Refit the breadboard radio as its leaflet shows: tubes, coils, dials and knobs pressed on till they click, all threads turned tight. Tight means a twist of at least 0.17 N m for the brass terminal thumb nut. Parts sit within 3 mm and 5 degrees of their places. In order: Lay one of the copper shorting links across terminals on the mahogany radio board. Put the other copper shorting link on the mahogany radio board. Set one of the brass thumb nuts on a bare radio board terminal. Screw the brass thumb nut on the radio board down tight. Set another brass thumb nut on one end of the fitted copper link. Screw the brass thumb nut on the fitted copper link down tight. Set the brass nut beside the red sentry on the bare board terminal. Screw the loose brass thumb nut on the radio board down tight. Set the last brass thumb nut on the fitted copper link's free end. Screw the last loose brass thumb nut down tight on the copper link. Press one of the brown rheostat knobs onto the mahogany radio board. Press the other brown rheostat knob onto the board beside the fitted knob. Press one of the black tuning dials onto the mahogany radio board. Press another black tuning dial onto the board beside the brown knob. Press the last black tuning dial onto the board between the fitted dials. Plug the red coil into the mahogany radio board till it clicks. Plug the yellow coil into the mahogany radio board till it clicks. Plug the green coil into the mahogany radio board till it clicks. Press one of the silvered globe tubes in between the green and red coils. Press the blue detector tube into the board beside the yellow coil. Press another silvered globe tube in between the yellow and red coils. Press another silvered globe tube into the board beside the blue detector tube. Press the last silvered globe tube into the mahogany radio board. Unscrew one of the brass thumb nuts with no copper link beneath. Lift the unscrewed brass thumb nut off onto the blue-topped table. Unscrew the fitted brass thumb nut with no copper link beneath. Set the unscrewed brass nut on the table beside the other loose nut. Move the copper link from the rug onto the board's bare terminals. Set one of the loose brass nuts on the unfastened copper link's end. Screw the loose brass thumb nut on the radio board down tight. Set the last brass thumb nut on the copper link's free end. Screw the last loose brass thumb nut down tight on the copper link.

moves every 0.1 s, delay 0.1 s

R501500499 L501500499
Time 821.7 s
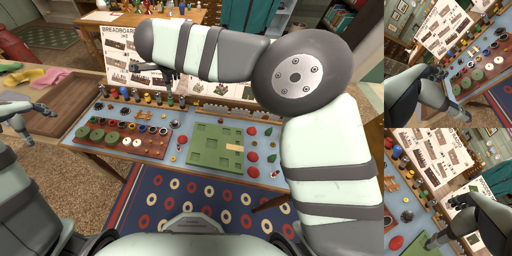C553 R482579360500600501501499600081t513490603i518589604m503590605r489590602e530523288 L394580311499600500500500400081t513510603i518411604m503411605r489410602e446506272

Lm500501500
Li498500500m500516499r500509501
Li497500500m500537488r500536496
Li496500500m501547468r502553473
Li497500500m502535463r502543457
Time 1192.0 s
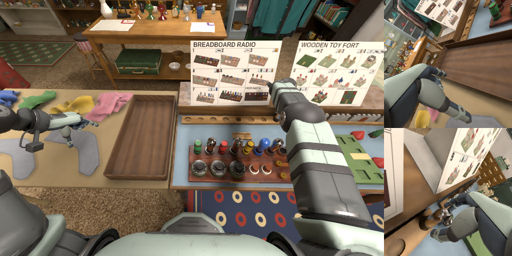C553 R619634381500600500597500524051t513507604i520571605m505572605r492534555e571568309 L407603321500600500449500414061t512511603i513411604m505464562r491466555e433510276

Rt500507500i500493500m500493500
R501501498t500510500i500490500m500490500
Rt500511500i500489500m500489500
Rt500511500i500489500m500489500
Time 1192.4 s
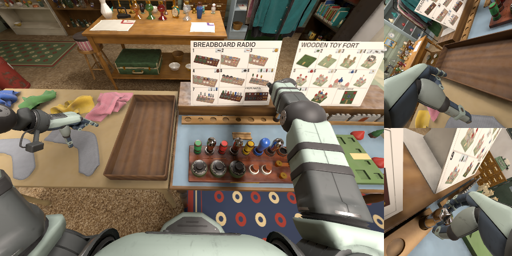C553 R619634381500600500597500524036t513515605i520563605m505563605r492534555e571567309 L407603321500600500449500414061t512511603i513411604m505464562r491466555e433510276

Rt500502500i500499500m500500499
Rt501509498i499497499m500499499r500500498
Rt501517496i499495498m500496498
Rt501517496i499492498m500494498r500500497
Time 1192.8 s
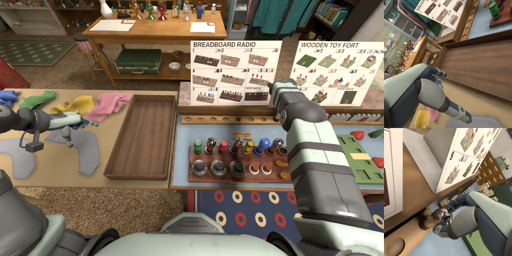C553 R619634381500600500597500524033t513516605i520563606m505562605r492534554e571567309 L407603321500600500449500414061t512511603i513411604m505464562r491466555e433510276

R501499499t501518496i499489498m500491498
R501489500500499500500t502517496r500500498
R501478499500496500500r500500498
R500472490500490500500r500500498
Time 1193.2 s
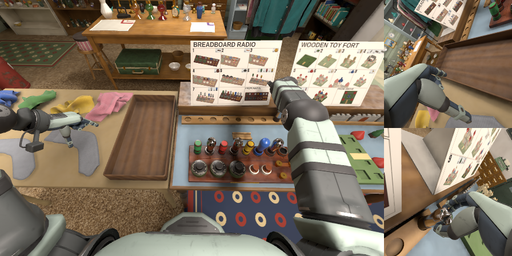C553 R619631381500600500597500525032t513517604i521562605m505561605r492534552e571566309 L407603321500600500449500414061t512511603i513411604m505464562r491466555e433510276

R498472480500485500500
R495474473500481500500r500500498e513435475
R493480465500478500500
R491485458500476501500
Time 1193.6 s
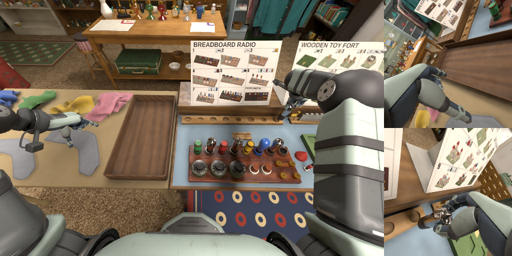C553 R617620373500600501588500547032t513517604i521562606m505561605r492534549e576543302 L407603321500600500449500414061t512511603i513411604m505464562r491466555e433510276

R490490451499475501500r500501499
R489493447499473501500
R488497444499472500500
R488501444500472500500r500501499
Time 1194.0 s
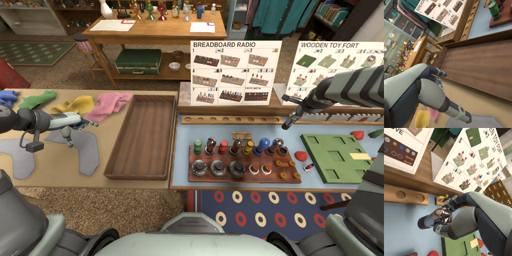C553 R612615353499600501564500577032t513517604i521562606m505561605r492534548e586522284 L407603321500600500449500414061t512511603i513411604m505464562r491466555e433510276

R489506448500474501500
R490510455499477501500
R494515469499483501500
R497519483499489500500
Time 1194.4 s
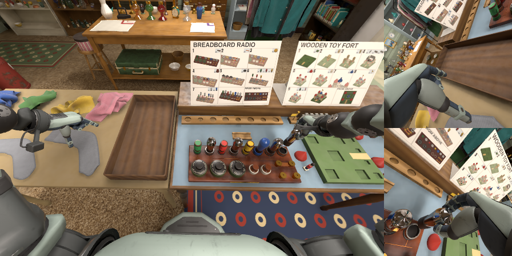C553 R606618333499600501533499595032t513517604i521562606m505561605r492535547e596515266 L407603321500600500449500414061t512511603i513411604m505464562r491466555e433510277

R500515493
hold
R501501499500500501500
hold
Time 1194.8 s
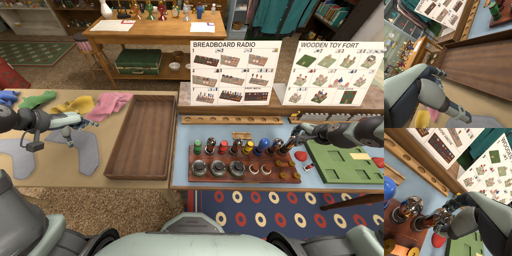C553 R605622330499600500526500596032t513517604i521562606m505561605r492535547e600518264 L407603321500600500449500414061t512511603i513411604m505464562r491466555e433510277

R502501499
hold
hold
hold
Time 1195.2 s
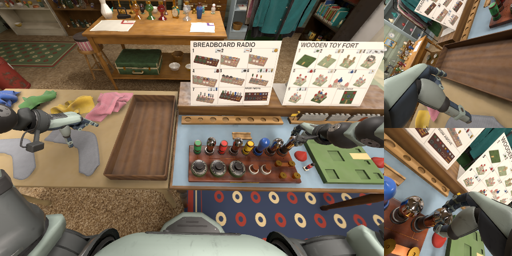C553 R605622330498600501526500596032t513517604i521562606m505561605r492535547e600518264 L407603321500600500449500414061t512511603i513411604m505464562r491466555e433510277

R501501499
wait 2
R501505500500500499500
R501509500
R501510500
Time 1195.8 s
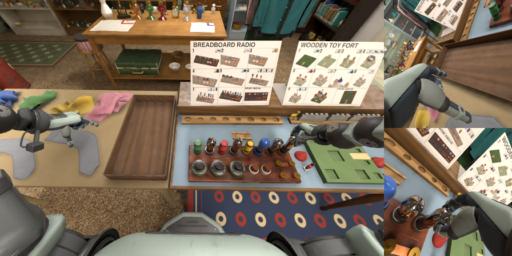C553 R605624330499600500526500596032t513517604i521562606m505561605r492535547e600518265 L407603321500600500449500414061t512511603i513411604m505464562r491466555e433510277

R502509500
R502507499
R501506499
R501507499t503517496i498489498r500501499
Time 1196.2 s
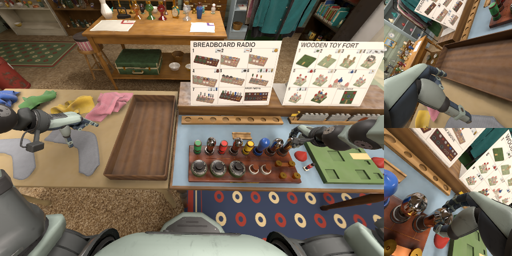C553 R606627330500600500526500596032t513517604i521562606m505561605r492535547e602521268 L407603321500600500449500414061t512511603i513411604m505464562r491466555e433510277

R501507499
hold
hold
hold
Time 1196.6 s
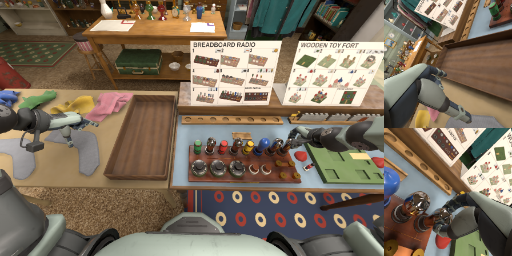C553 R606628331499600501526500596032t514516605i520562606m505561605r492536546e602521269 L407603321500600500449500414061t512511603i513411604m505464562r491466555e433510277

hold
Rt502529491i498484496m499487495r500500501
Rt504541481i497477492m499480491
Rt504542480i497476492
R502503499t504543479i497475491m500479491
R502506498
R501509498
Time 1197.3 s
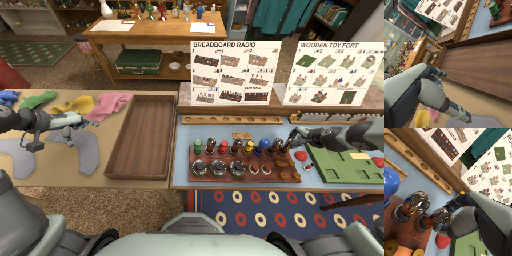C553 R606628331499600501526499596031t514517604i519561605m505560605r492536547e602521269 L407603321500600500449500414061t512511603i513411604m505464562r491466555e433510277

R501512497
R502514496
R502514496
hold
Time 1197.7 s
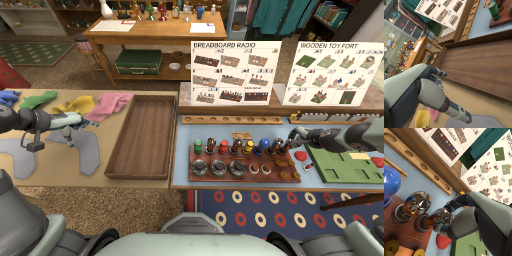C553 R606629331500600502526498596031t514517604i518561605m506560605r492536547e603522270 L407604321500600500449500414061t512511603i513411604m505464562r491466555e433511278

hold
R502506498t503539483i499478493m499481492r500500499
R503500499t503537485i499480494m499482493
R503498500t502535487i499481495m499483494
R502496500t502533488i499482495m499484494
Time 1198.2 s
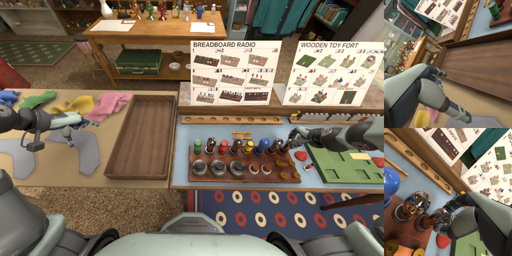C553 R606628330499600500526500596031t514517604i519561605m506560605r492536547e602521269 L407603321500600500449500414061t512511603i513411604m505464562r491466555e433510277

Rt502532488m499485494
Rt502531489i498483495
Rt501531489m500486494
Rm500486495
Rt501524493i498487497m500490496
R502498499t500508499i499496499m500496499
R502499499t500500499i500501500m499500500
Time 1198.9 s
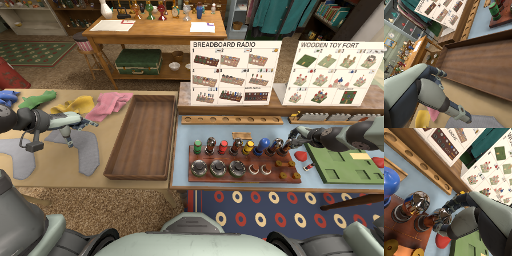C553 R606628330499600500527500596032t515516605i520561606m505559605r492536546e602521268 L407603321500600500449500414061t512511603i513411604m505464562r491466555e433510276

Rt500500499m500501500
R501499499t500500499i500501500m500502500
R501490499t500499500i500501500m500502500
R501479498499498500500t500498500i500503500m500503500
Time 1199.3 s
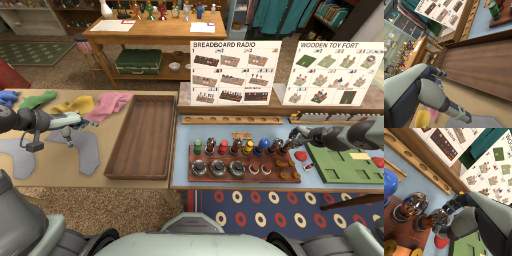C553 R606627331500600501526499596034t515515604i520562606m505561605r492536546e602521268 L407603321500600500449500414061t512511603i513411604m505464562r491466555e433510277

R499469492499487500500t499494500i500506500m500506500r500499502e487478477
R498464485500475500500t499493500i500509500m500509500r500498505e483476473
R497463477500464501500t499494500i500508500m500509500r500498506e477476476
R496464471500458501500i500504500m501505500r500498505e475480485
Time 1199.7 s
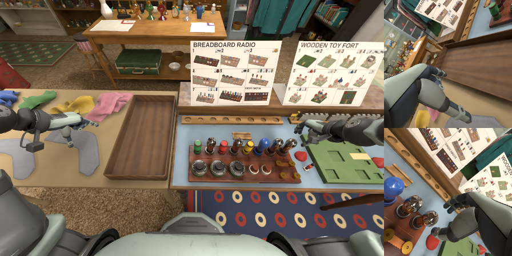C553 R605611325500600500494500600050t514508604i520571606m505570605r492534551e596511257 L407603321500600500449500414061t512511603i513411604m505464562r491466555e433510277

R496468470500457501500i500500499r500500504e477484494
R496475471500461501500t499500501i500499500r500500503e481490502
R497484475499469501500e484495508
R498491479499477501500e486497511
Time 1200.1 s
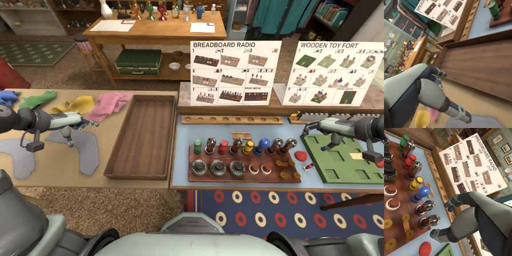C553 R603600315499600501447499585052t513507604i520571605m506572605r492534555e590507255 L407603321500600500449500414061t512511603i513411604m505464562r491466555e433510277

R499497487499487501500t500501500e490498509
R500500495500495501500
hold
R501501499500500500500
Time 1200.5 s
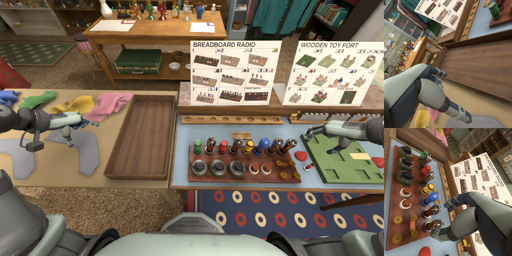C553 R602598311499600501434498575051t513508605i520571606m506572605r492534555e588507258 L407603321500600500449500414061t512511603i513411604m505464562r491466555e433510277

hold
B499499500
B493494500
B481484500
